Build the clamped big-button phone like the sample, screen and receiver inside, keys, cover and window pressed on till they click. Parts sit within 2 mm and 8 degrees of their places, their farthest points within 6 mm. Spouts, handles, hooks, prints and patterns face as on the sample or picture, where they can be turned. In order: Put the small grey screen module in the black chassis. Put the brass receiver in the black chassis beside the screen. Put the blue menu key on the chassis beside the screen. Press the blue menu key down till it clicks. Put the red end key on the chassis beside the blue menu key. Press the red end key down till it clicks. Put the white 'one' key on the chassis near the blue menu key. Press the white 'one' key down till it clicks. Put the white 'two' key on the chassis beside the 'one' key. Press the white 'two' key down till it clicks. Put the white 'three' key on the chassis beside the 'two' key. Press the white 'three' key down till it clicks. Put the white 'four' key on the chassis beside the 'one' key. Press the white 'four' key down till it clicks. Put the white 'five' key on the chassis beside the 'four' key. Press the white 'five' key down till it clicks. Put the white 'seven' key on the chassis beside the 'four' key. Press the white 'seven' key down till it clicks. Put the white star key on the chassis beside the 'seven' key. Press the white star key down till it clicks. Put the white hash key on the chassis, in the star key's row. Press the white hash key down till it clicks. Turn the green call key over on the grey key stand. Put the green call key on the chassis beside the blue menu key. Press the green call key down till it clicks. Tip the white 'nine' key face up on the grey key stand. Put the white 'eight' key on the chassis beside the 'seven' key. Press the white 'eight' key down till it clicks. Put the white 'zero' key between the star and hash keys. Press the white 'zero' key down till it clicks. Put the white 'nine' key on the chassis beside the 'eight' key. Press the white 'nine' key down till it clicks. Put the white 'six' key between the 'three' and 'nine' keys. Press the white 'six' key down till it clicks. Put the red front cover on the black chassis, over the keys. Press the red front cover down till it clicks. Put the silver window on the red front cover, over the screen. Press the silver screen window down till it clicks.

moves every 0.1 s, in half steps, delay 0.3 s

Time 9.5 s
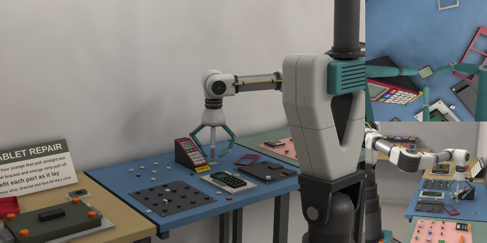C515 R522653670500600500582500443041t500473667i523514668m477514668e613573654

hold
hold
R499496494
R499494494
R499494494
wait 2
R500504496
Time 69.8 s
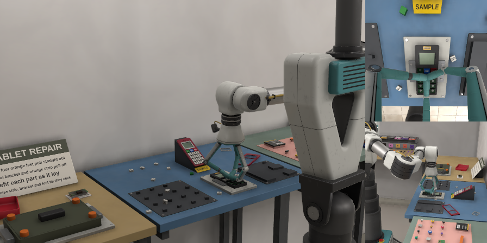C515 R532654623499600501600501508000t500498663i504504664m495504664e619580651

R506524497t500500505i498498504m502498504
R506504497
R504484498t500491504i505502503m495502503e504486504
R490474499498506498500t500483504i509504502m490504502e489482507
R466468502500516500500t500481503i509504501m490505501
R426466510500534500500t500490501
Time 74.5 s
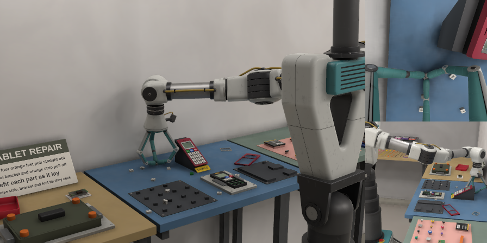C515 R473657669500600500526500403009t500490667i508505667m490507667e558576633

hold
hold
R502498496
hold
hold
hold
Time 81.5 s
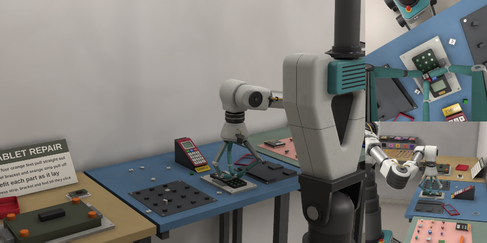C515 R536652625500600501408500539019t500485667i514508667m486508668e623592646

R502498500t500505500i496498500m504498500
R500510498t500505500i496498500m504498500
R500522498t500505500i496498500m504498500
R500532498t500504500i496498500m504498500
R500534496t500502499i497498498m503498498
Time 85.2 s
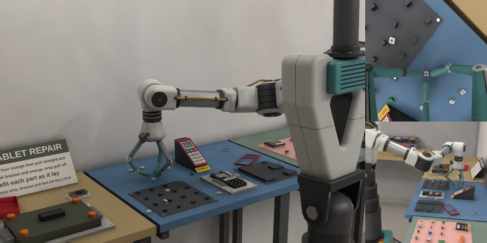C515 R472653632500600500432500574022t500482668i515508668m485508668e565586633

R500512498
R500508498
hold
hold
hold
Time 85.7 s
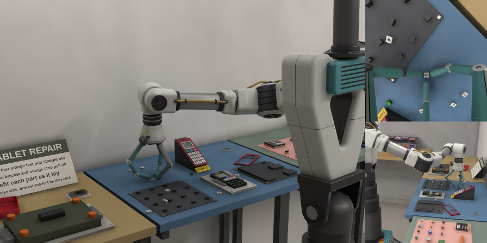C515 R472656632500600500432500574022t500482668i515508668m485508668e565587633

Rt500505500i496498500m505497500
hold
Rt500505500i496498500
Rt500505500i496497500m505497500
Rt500505500i496497500m505497500
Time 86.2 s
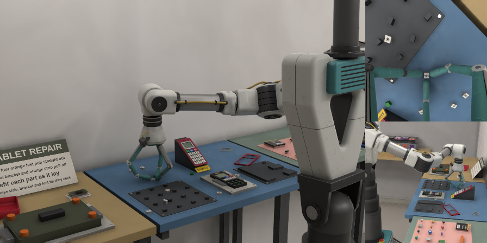C515 R472657633500600500432500574017t500485668i513507668m488507668e565588633

Rt500501500i499500500m501500500
Rt500501498i497499498m502499498
hold
hold
hold
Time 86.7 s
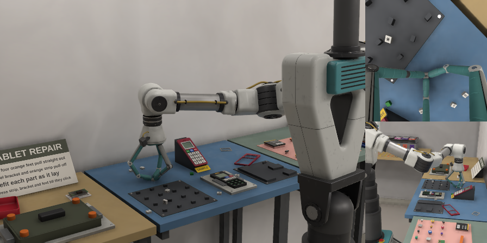C515 R472656633500600500432500574009t500490668i511506669m491505669e565587633

R500488498
R502478496500496500500t500501500
R513462493500484500500
R527454489500466500500e523476527
R550458485500440500500
R570472482500416500500
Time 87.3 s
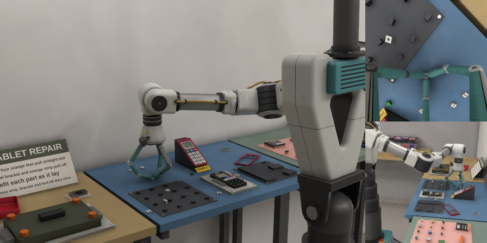C515 R473656633500600500432500573009t500489667i511506668m491505668e565587633

R585486477500398498500
R591492476500390498500
R596496472500386498500
R596498472500386498500e584486539
R596498472500384500500e585482535
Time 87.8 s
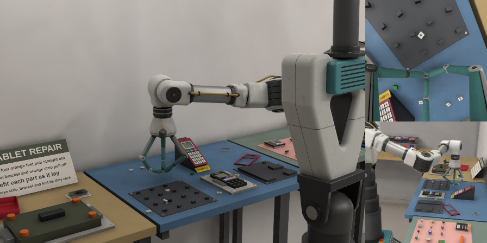C515 R482649630499600500408499540009t500489667i511506668m491505668e574584640

R596498472500384498500
R596498472498384498500
R596500472498384498500
R596498472498384498500
R596498472500384498500
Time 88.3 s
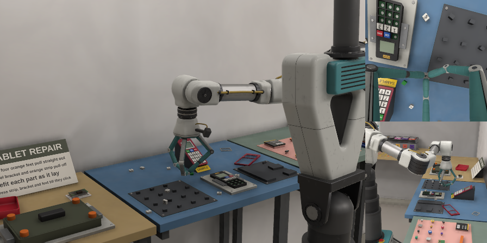C515 R503649625499600501410499457009t500489667i511506668m491505668e594581649

R594498472500386498500
R589498474500390498500
R577500478500408498500
R558500482500428500500
R538506488498454500500
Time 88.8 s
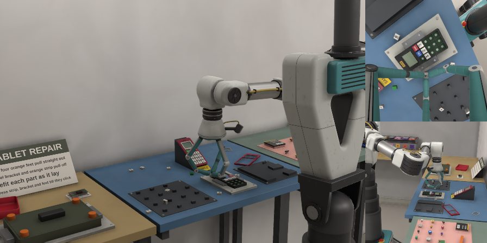C515 R522649620500600500467500406009t500489667i511506668m491505668e609578652

R519510492
hold
hold
hold
hold
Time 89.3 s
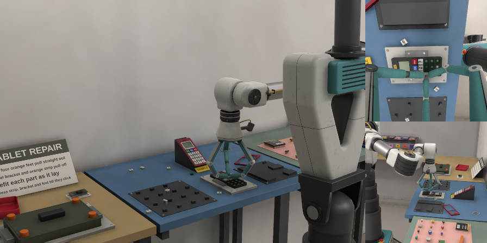C515 R531650618499600500506500400009t500489667i511506668m491505668e616576653

R498502498502502498500
R496506496502504498500
R496508496
R498506496500504500500e504496502
R500504498e506496503
Ri499499499m501500499
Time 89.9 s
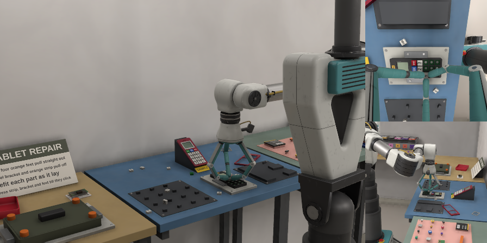C515 R531651618500600500507500400009t500489667i511506668m491505668e616577652

Ri499500500m501500500
Rt500499500i501500500m499500500
Rt500498500i501501500m499501500
Rt500497500i502501500m498501500
Rt500496500i503502500m496503500
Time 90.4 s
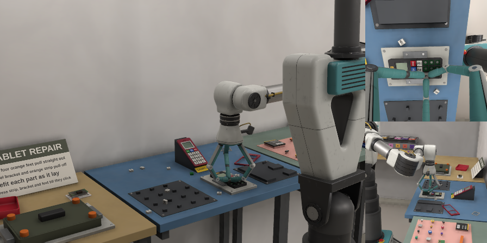C515 R531652618500600500505500400009t500490667i511506668m491505668e616577653

Rm496502500
Ri501501499
hold
hold
R500492498
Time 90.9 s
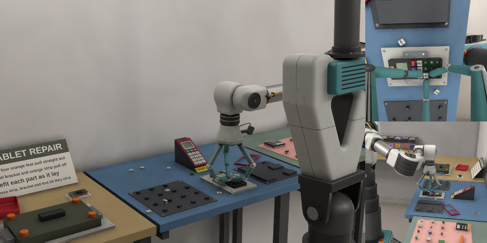C515 R531652618500600500505500400017t500485667i514508668m487507668e616577653

R500488498t500502500i498499500m503499500
Rt500505500i496497500m505498500
R500494496m505497500
Rt500505500i496497500m504497500
Rt500505500i496498500m504497500
Rt500505500i496498500m505497500
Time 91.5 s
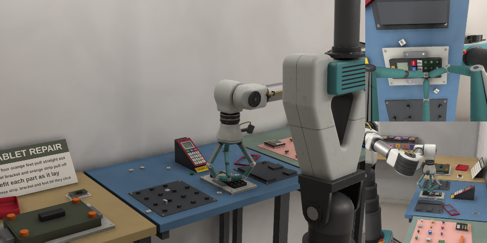C515 R531651618500600500505500400011t500488667i511506667m490506668e616576653

Rt500505500i496498500m505498500
Rt500504500i496498500m504498500
Rt500502499i498499499m502498498
Rt500503498i496498498m504497497
Rm505497497
R498510498i496498498
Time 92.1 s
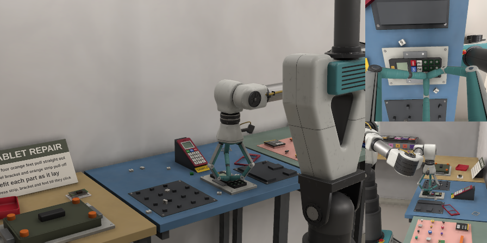C515 R532651618500600500505500400000t500495668i506503668m495503668e616576653

R498522498
R500532496
R500534496t500506497i493495496m508495495
R500534496t500513492i484490489m517489489
Rt500520487i476486483m524485482
Rt500519487i476486483m525484482
Rt500519488
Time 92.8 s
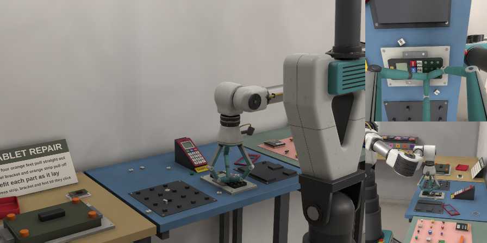C515 R531653618499600500505500400000t500496665i505503666m496503666e616577653

Ri476486485m524485484
Rt500518489
R503522494
R503504494
R501482492m524485485
R496474483t500511494i484491491m516490491
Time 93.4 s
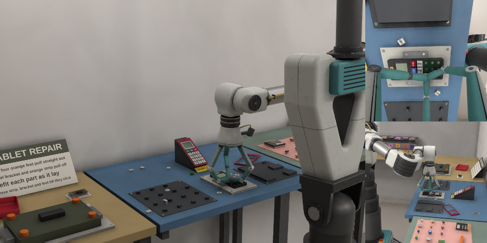C515 R531654618499600500505500400000t500498663i505503664m496503664e616578652

R487470468t500497499i498499498m501499498
R472482445502498500500t500488503i509506502m490505502
R460500427502496500500t500487503i510506502m489506502
R458514427
R464518440500498500500
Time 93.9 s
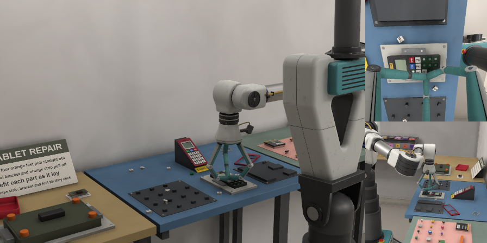C515 R530650615500600500505500400000t500494664i505502665m496503666e614577653

R478514461
hold
hold
hold
hold
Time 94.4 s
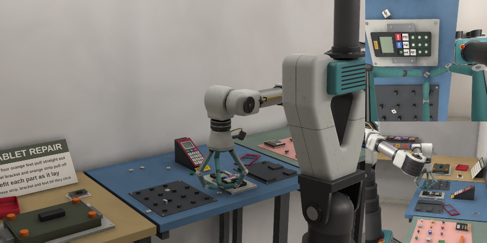C515 R523653604500600500507500400021t500483668i515508667m485508668e602581650

R500504496
R500510496
R500514496
R498514496
R498512498
R498508498
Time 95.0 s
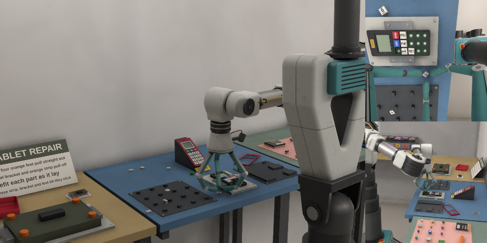C515 R523655603500600500507500400021t500483668i515508667m485508668e602582650

hold
hold
hold
Rt500505500i496498500m505498500
hold
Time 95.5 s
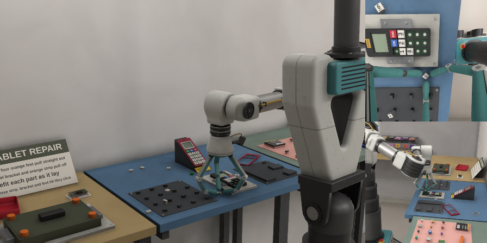C515 R523656604500600500507500400021t500483668i515508667m485508668e602583650

Rt500505500i496498500m505497500
Rt500505500i496498500m504497500
Rt500505500i496498500m504497500
Rt500501499i499500499m501499499
Rt500501498i498499498m503498497
hold
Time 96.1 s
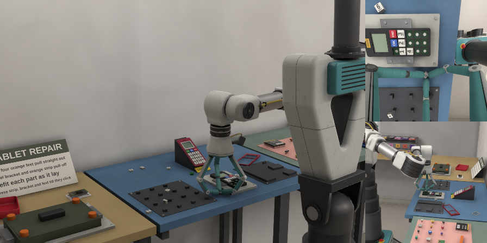C515 R523656603500600500507500400009t500490668i510506668m491506668e602583650

Rt500501499
Rm502499499
hold
hold
R502488500500512500500
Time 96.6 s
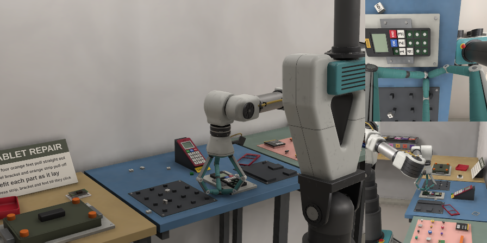C515 R523656603500600500507500400009t500490667i510506667m491505668e602583650

R504476504500526500500
R509458511500554500500
R512446517500578500500
R518452522500600500500
R519466524500610500500e534496504
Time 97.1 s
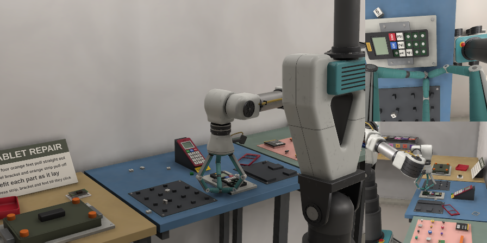C515 R524655604500600500499500400009t500490667i510506667m491505668e602583650

R519482524500616500500
R519490524500618500500
R519496524500620498500
R519496526500620498500
R519498526500620500500
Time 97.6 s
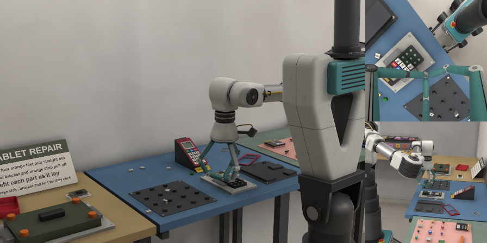C515 R527647609499600500436499423009t500490667i510506667m491505668e607582651

R519498526502620500500
R519498526502620500500
R519500526502618500500
R517504524500616500500e535514494
R518510522500610500500
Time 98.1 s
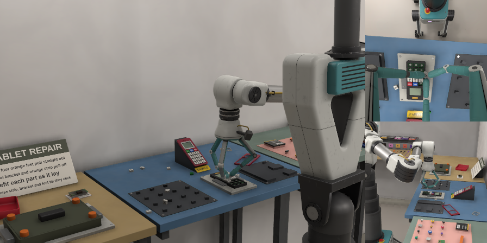C515 R531647614500600500400500494009t500490667i510506667m491505668e614585650

R514516518500590500500
R511520513500566500500
R507514507502538500500
R504508502
hold
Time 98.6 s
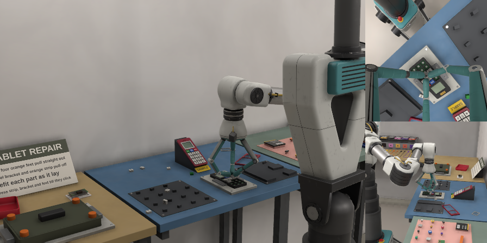C515 R534649619500600500422500562009t500490667i510506667m491505668e619589648

R500500498500502500500
hold
hold
R498500500500516500500
R496502502500528500500
R496504502500534500500
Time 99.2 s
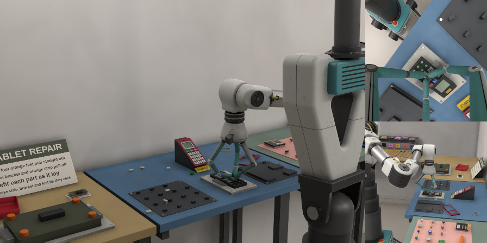C515 R535651620500600500430500571009t500490667i510506667m491505668e621590647

R496504502500528500500
R498504500500518500500
hold
hold
Ri499499499
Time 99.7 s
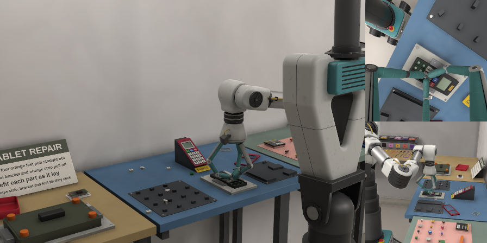C515 R534652621500600500443500582009t500490667i510506667m491505668e621592647

Rt500501500i499500500m501500500
Rt500499500i501500500m499500500
Rt500498500i501501500m499501500
Rt500497500i502501500m498501500
Rt500496500i503502500m496502500
hold
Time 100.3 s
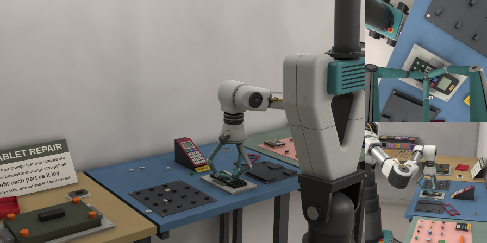C515 R534652621500600500445500583009t500490667i510506667m491505668e621592647

hold
Rm499501500
hold
hold
R500494498
R500490496t500502501i498499500m503498500
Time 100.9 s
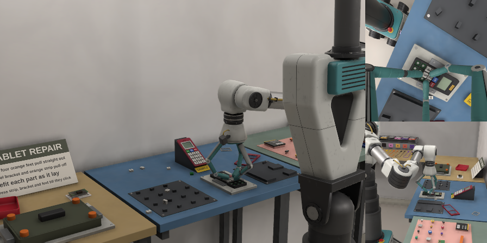C515 R534652621500600500445500583018t500485667i514508667m486508668e621592647

R501490494t500504500i496498500m505497499
R503492492t500505500m505497500
R503496494t500505500i496498500m504497500
R502500496t500505500i496497500m504498500
R500512498t500505500i496497500m504498500
R500524498t500505500i496497500m504498500
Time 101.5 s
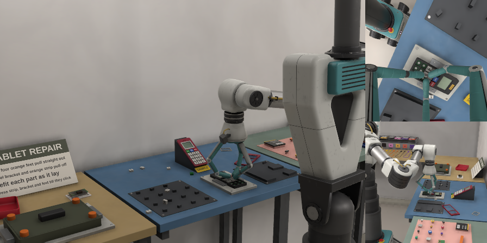C515 R535651620500600500445500583009t500489667i510506667m491505667e621592647

R500532498t500504500i496498500m504498500
R500534496t500504498i495498497m505497497
R500534498t500511493i486492490m514492490
Rt500517488i478488484m522487484
Rt500518488i476487483m524486483
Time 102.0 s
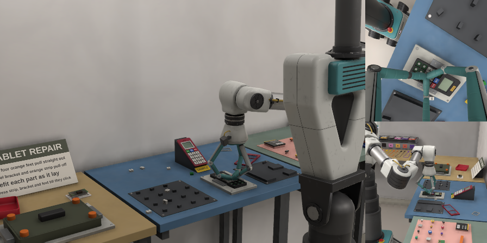C515 R535653620499600501445499583000t500495666i506503667m495504667e621593646

Ri477487485m523486485
Ri478487486
Rt500496505i501500504m499500504
R502522496t500499505i498499504m501499504
R502502496
R501482494t500491505i505503504m494503504
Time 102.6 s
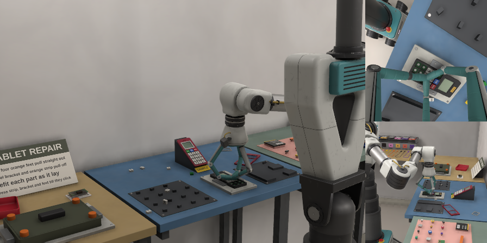C515 R534654621498600501445498583000t500497662i505503663m496503663e622593646

R491476487498496498500t500483505i510505503m490505503
R475472475500492498500t500482503m490505501
R445476454500484500500t500490501e433480509
R419484435500476500500t500501499m498501500e400474509
R396492420500470500500t500504499e375480500
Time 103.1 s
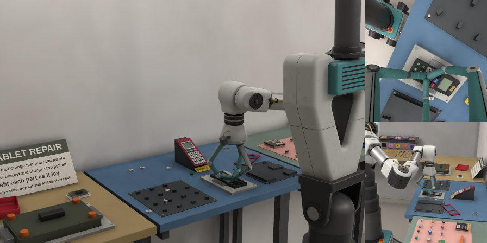C515 R534652620500600500445500583010t500488668i509505667m490505668e621593646

R387496409500466500500t500504499e363492485
R381498407500464500500
R380498404500464500500
R378498404500464500500
R378498404500464502500
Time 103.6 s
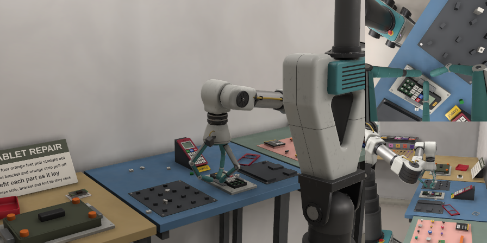C515 R519649609500600500432500574022t500482668i515508668m485509668e601590647

R378498404500464502500
R380498404500464502500
R381504407500466502500
R389512413500468502500e393484426
R411518430500474502500
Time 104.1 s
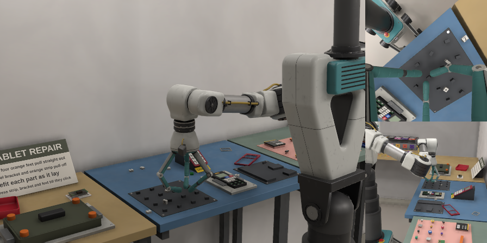C515 R493649588501600500415500553022t500483668i515508668m485509668e567590633

R435520449500480502500
R463514470
hold
hold
hold
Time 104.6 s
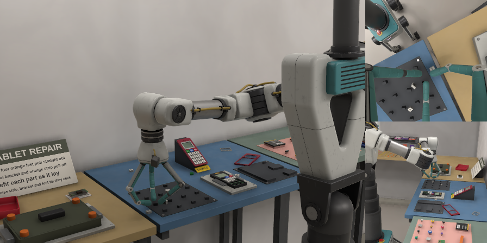C515 R475652574501600500407501536022t500483668i515508668m485509668e553587623

R500500498
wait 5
R500500498
hold
hold
R500504498
R498510498
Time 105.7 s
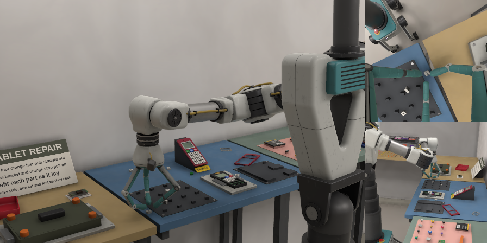C515 R473653573500600500406500534022t500483668i515508668m485509668e551588621

R498514498
R498516498
R498514498
R500510498
hold
hold
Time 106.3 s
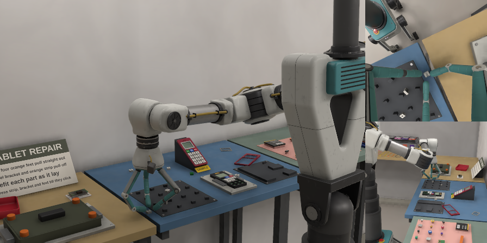C515 R473655573500600500406500534022t500483668i515508668m485509668e551589620

hold
Rt500505500i495497500m505497500
hold
Rt500505500i495497500
Rt500505500i495497500m505497500
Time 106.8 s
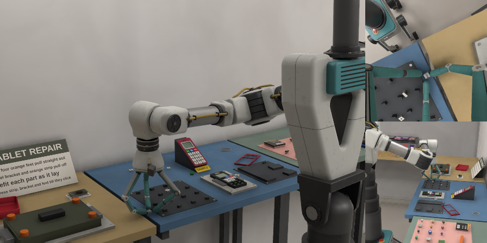C515 R473657573500600500406500534020t500484668i514508668m486508668e552589620

Rt500505500i495497500
Rt500501499i498499499m502499499
Ri498499497
hold
Rt500501499i499499499m502499498
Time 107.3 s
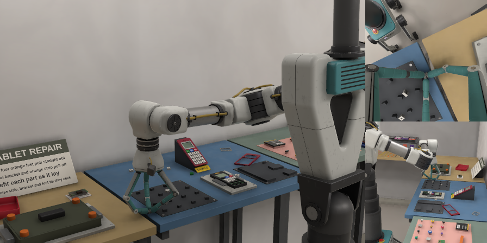C515 R473656573500600500406500534009t500490668i509505669m489506669e552589620

hold
hold
R500490498
R504478500
R517462510
